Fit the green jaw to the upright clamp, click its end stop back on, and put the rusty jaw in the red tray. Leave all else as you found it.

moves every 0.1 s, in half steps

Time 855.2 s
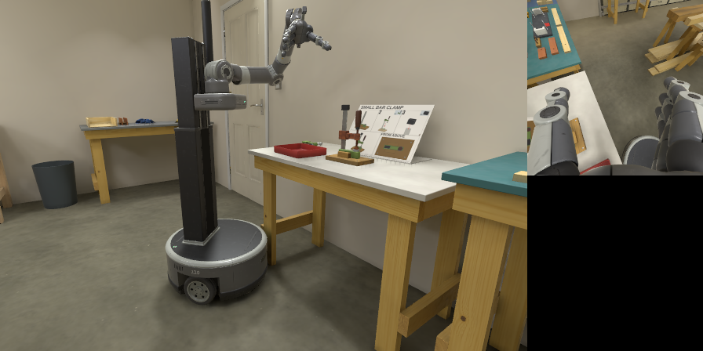C514 R543448568508559419400500490152t500408676i530590678m500590678r470590678e514464702

hold
Ri500503499r500503499
Ri500513494r500513494
Ri500520490r500520490
Ri500528483r500528483
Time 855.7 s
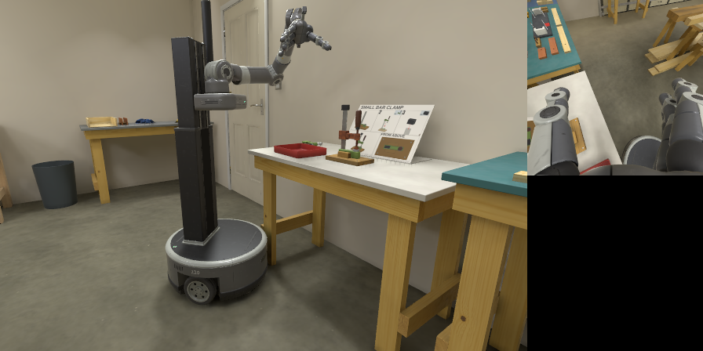C514 R543448568508559419400500490152t500408676i530601673m500590678r470601673e514464702

Ri500522485r500522485
Ri500512490r500512490
Ri500506494r500506494
Ri500504496r500504496
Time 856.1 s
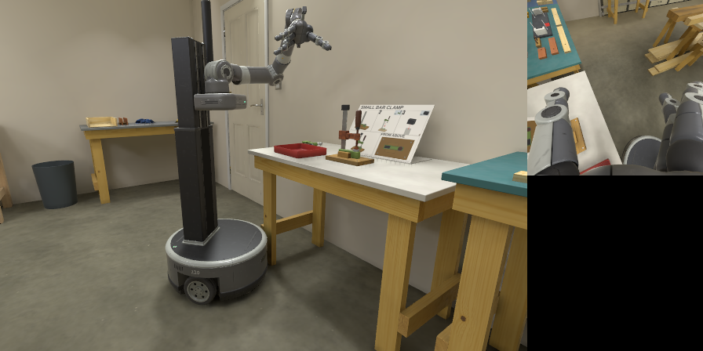C514 R543448568508559419400500490152t500407676i530619662m500590678r470619662e514464702

Rt500501500i500505495m500499500r500505495
R502504502502492502500t500509500m500491500
R509508504505480503500t500512500m500488500
R514514510507462507500t500511500m500489500
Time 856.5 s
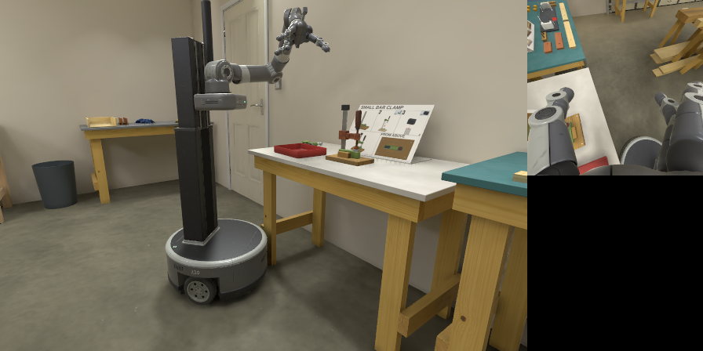C514 R545449569515561422402498479140t500417677i530619662m500580679r470619662e513461703

R523524514512446512500t500509499m500490499
R525528516515438514500t500508499m500489499
R527528515512438512500t500507500m500489500
R530528517512438512500t500506500m500488500
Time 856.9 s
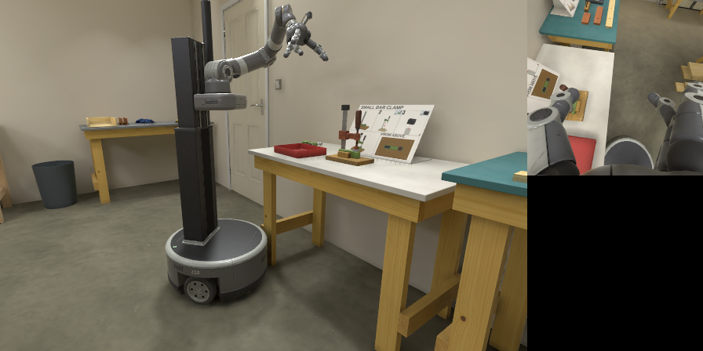C514 R550455572538569439418493442120t500425676i530619662m500568678r470619662e504437706

R532528519513438514500t500507500m500488500e469380463
R533530516511436514500t500508500m500488500e480390445
R540534517509434517500t500508500m500488500e479388429
R544538520509432519500t500509500m500488500e478388413
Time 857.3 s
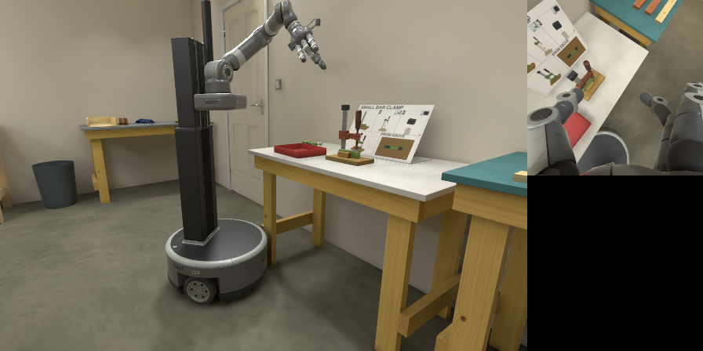C514 R559462577552579467456491410098t500433676i530619662m500554678r470619662e498412695

R549542524506428519500t500509500m500488500e484402403
R556546526504426520500t500509500m500488500
R565554533500426522500t500510500m500490500
R572560538498426521500t500510500m500495500
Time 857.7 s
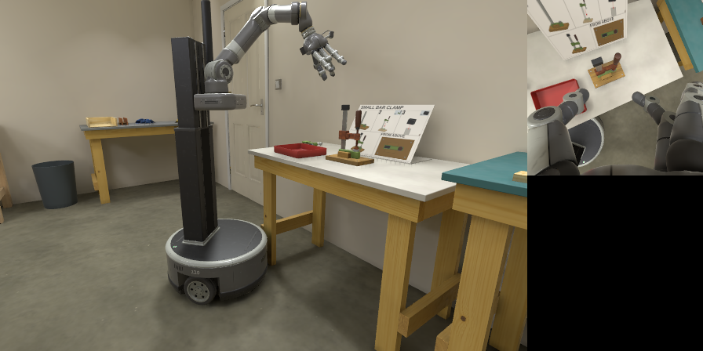C514 R573475585546589501520491402072t500444676i530619662m500539678r470619662e497395673

R579566545497436519500t500510500m500496500e547512436
R584572546496450513500t500511500e561538467
R575574543496466509500t500512500
R559568532497482505500t500501500m500498500
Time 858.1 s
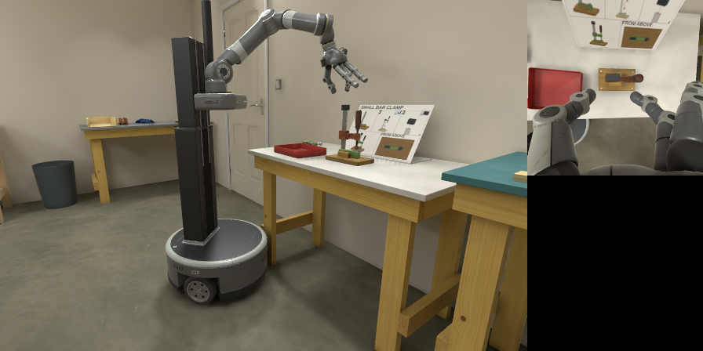C514 R590490595534593513553492415058t500456676i530619662m500537678r470619662e508400664

R538558519498492500500t500508498i500503497m500486497r500503497
R525546512t500505499i500505495m500500499r500505495
R511528506500500500500t500509498i500504496m500492498r500504496
Rt500503500i500503497m500507501r500503497
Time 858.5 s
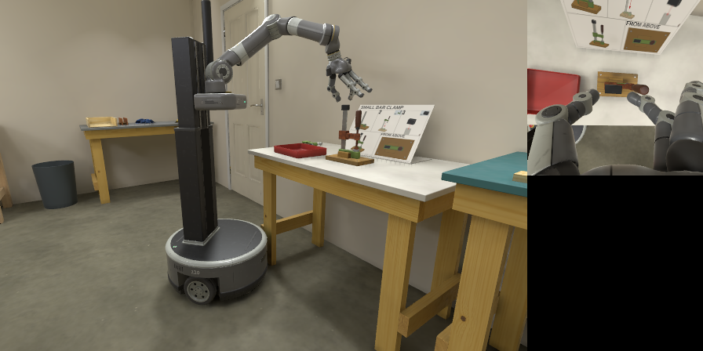C514 R594498597533593514555493417045t500462675i530618663m500530676r470618663e514406663

R500500498
Rt500499501i500503497r500503497
R500502500i500505496m500503501r500505496
R503512504
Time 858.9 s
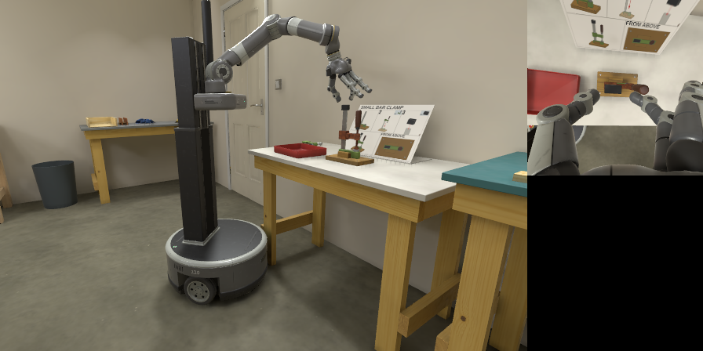C514 R594498597534593514555492417052t500461676i530617664m500536678r470617663e514406663

R509528506500502500500i500505496r500505496
R512536508i500505496r500505496e514526512
R512536508500502498500i500504496r500504496
R507522505
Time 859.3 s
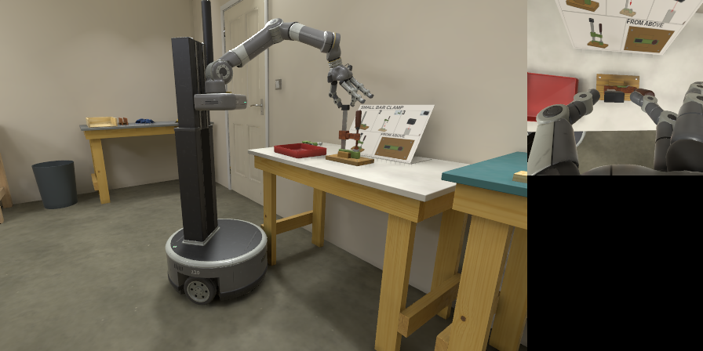C514 R597506599534593513554492416052t500461676i530621660m500537678r470621660e517411665

R502508502i500504496r500504496
Rr500503497
hold
Rt500502500i500504496m500498500r500504496
Rt500505500m500495500
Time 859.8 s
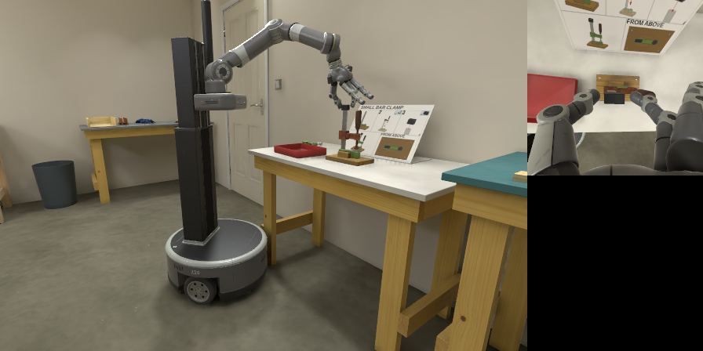C514 R597506599535593513554492416051t500462676i530621660m500536678r470620661e517411665

Rm500495500
Rt500505500m500495500
Rt500505500i500504496m500495500
Rt500505500m500495500
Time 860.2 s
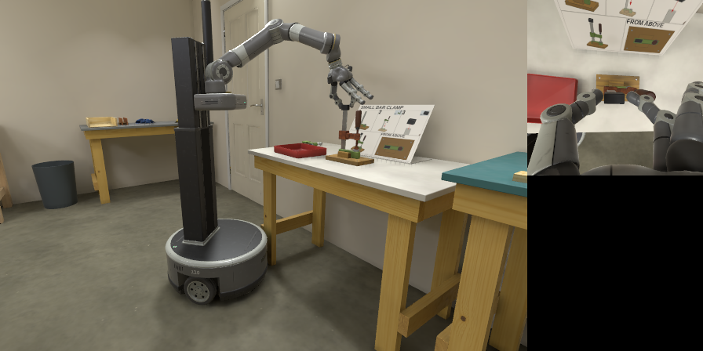C514 R597506599535593513554492416039t500467676i530620661m500530678r470620661e517411665

Rt500505500m500495500
Rt500505500m500495500
Rt500499500m500495500
Rt500502499m500496499
Rt500513496i500502498m500480493r500502498
Rt500525491i500499501m500466485r500498501
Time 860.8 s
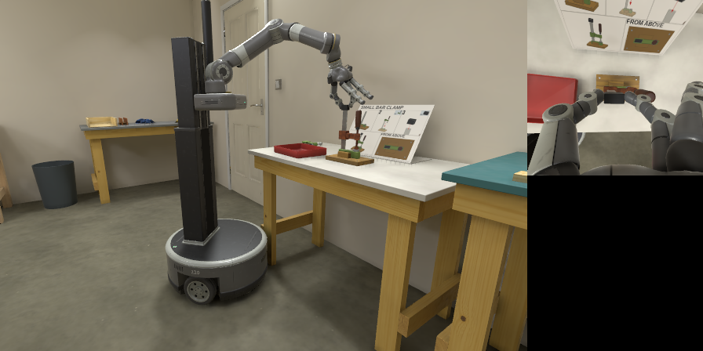C514 R597506599535593513554492416031t500470676i530619662m500525678r470620661e517411665

Rt500529488i500495504m500460479r500495504
Ri500494505r500494505
Rt500529488i500493505m500459479r500496503
R498490500i500494504r500497502
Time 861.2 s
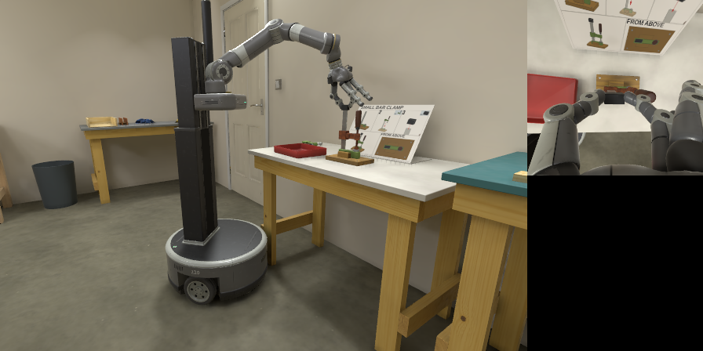C514 R597506599535593513554492416029t500472675i530613667m500524677r470612668e517411665

R500478500t500528489i500496503r500497502
R498468498
R498468498i500502499r500497502
R494474481
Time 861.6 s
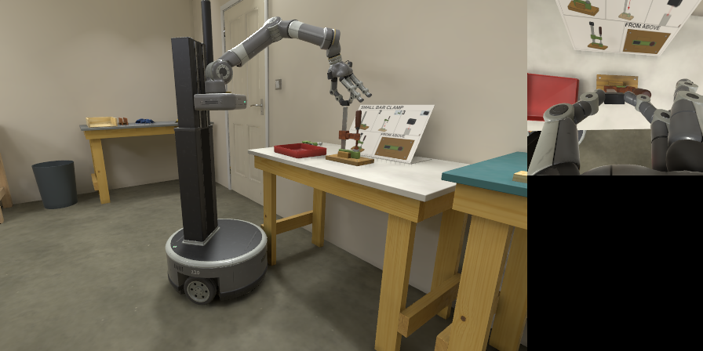C514 R597500599535593513554492416029t500472675i530608670m500524677r470609670e515409665

R488482455
R482518436e521510460
R479564427e536530455
R479598431e544544451
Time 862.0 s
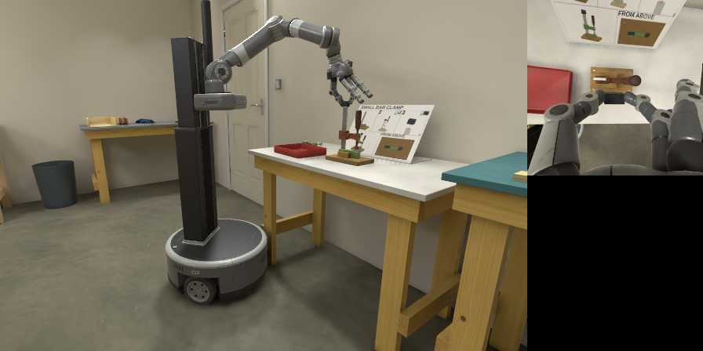C514 R593505587535593513554492416029t500472675i530608670m500524677r470607671e519411657

R481610438e542550452
R481614442e540556452
R482614446e540562452
R482616448e538566452
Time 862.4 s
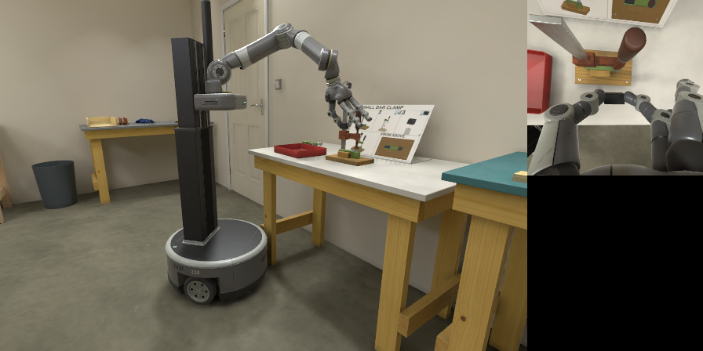C514 R589530574534593514554493416029t500472675i530608670m500524677r470607671e528423645

R483616450e533570449
R485610454e528570450
R489602461e522568455
R491586473
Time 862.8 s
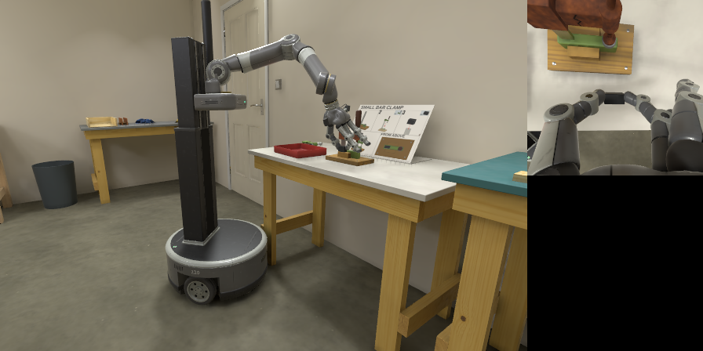C514 R586554564534593514554493416029t500472675i530608670m500524677r470607671e535438634

R495568485
R499550494
R500538498
R500522502
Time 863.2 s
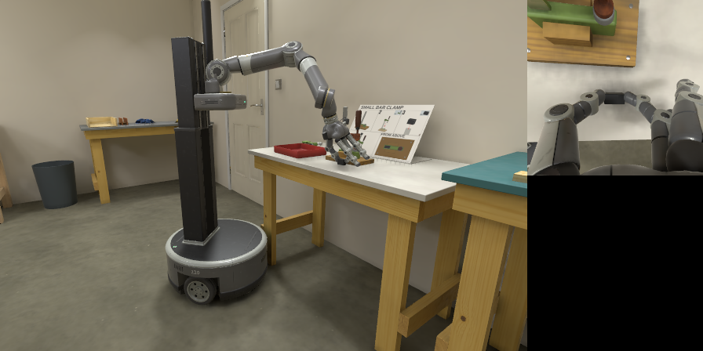C514 R586566561535593514554492416029t500472675i530608670m500524677r470607671e536446630

R498508500498500500500
hold
hold
Rt500519493i500505496m500469486r500503497
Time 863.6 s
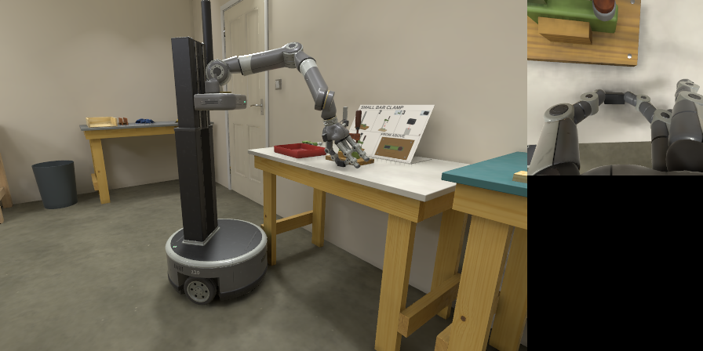C514 R585567561534593513554492416029t500472675i530608670m500524677r470607671e537447630

Rt500482500i500496502m500509500r500496502
Rt500483499i500494503m500508499r500494503
Rt500483499i500490506r500489506
Ri500491505m500511500
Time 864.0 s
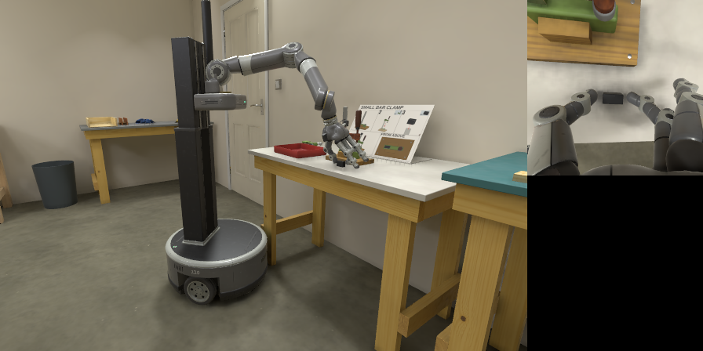C514 R585567562534593513554492416052t500456675i530602673m500531677r470599675e537447630

Rt500501501i500492504m500507501r500493503
Rt500506501i500495502r500495502
Ri500496501m500501501r500497501
Ri500497501
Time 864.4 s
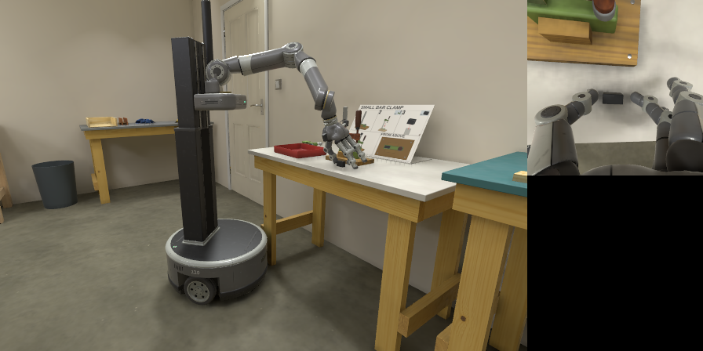C514 R585567562534593513554492416054t500460675i530595677m500537678r470594677e537447630

hold
hold
hold
R493478497502500498500
R487454496503500495500e491464498
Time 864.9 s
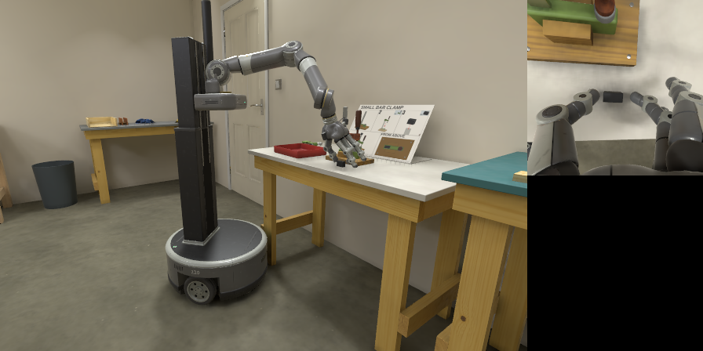C514 R585564561536592514554492416053t500461675i530593677m500537678r470593677e536445630

R486430499513498481500e484444477
R491418506524498467500
R500420510533498455500
R511430518539496448500
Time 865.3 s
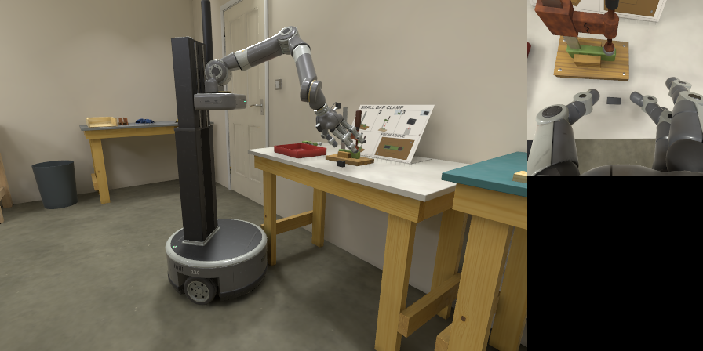C514 R584549563554580527553492416053t500461675i530593677m500537678r470593677e531432620

R518434521543494443500
R518436519544494441500
R518436519545496443500e462522393
R520438519543496445500e467534406
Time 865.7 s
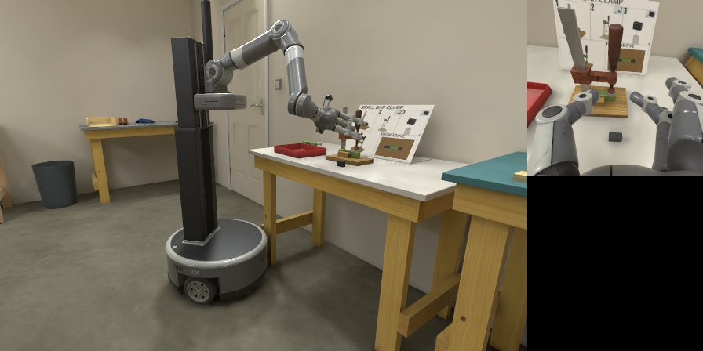C514 R588534568578540548554496416052t500461675i530593677m500537678r470593677e523430597

R522446520538496450500
R522456520533498459500
R526470520523498471500
R528484519513498483500
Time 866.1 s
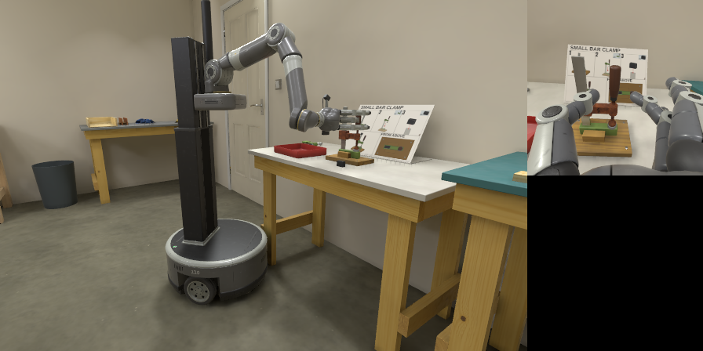C514 R594523573584502554555499416052t500461675i530593677m500537678r470593677e518437585

R519494513
hold
hold
R500500500t500505500i500499500m500496500r500499500
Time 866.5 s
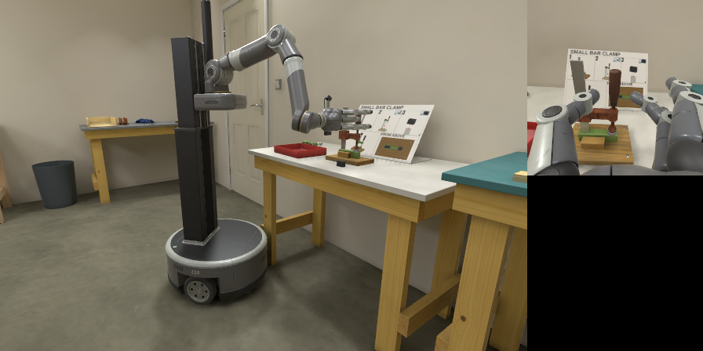C514 R596522574584500555555500416052t500461675i530593677m500537678r470593677e519438585

Ri500496501r500496501
Ri500483506r500483506
Ri500482506r500482506
Ri500482505r500482505
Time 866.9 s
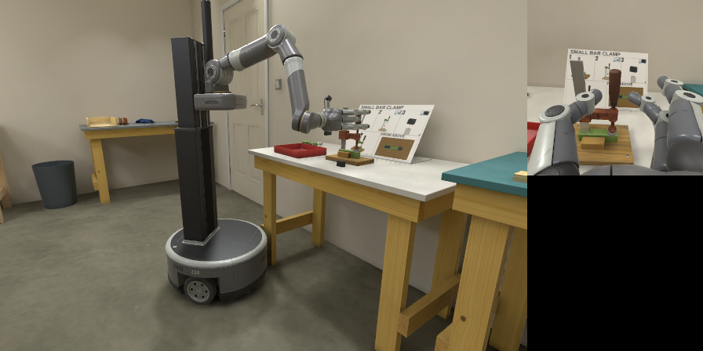C514 R596523574584500555555500416044t500465675i530580682m500533678r470580682e519438585

Ri500482504r500482504
Ri500482503r500482503
Ri500485502r500485502
Ri500489500r500489501
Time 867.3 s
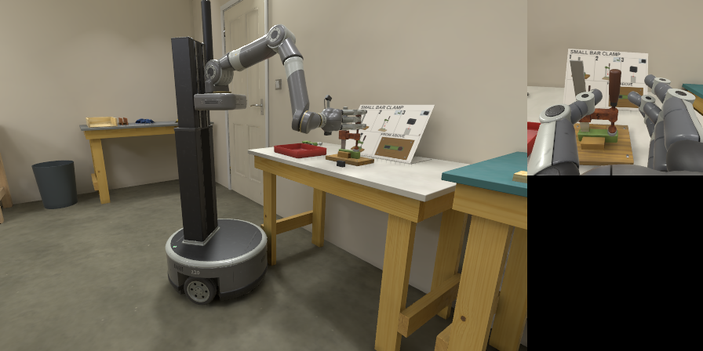C514 R596523574584500555555500416044t500465676i530558686m500533678r470558686e519438585

Ri500493500r500492500
Ri500494499r500494499
Ri500494499r500495499
R502500502i500494499r500495499
